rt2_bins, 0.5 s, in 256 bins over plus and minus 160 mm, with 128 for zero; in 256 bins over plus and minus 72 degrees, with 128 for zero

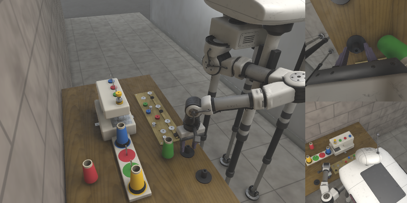R 463 203 34, 0 0 -100, 100 -1 0, 47. Base. Camera 846 795 775, -28 -76 -58, -94 34 0

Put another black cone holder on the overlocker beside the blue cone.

0 128 128 128 128 128 128 255 128 128 128
